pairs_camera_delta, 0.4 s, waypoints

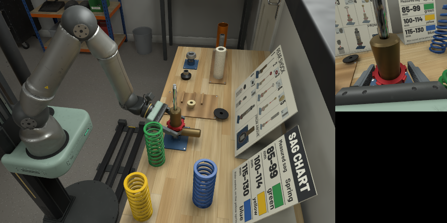R 42 57 1000, 89 45 -5, -36 64 -67, 81. Camera 800, -4 -73 -68

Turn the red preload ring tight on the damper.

position x=-7 y=-6 z=+7 rotation rx=+0.0 ry=+0.3 rz=+0.3 grip=-1
